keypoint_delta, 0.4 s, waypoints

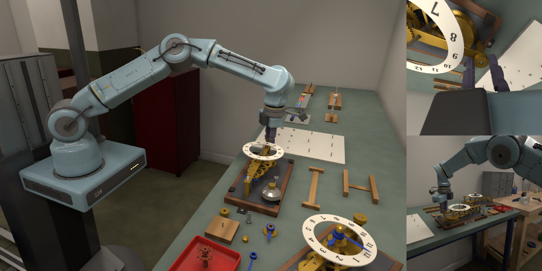R 226 370 790, 0 100 -1, -17 1 98, 23. Base. Camera 461, 0 41 91, 100 0 0

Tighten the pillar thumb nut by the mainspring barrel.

R504498497511500492489500507
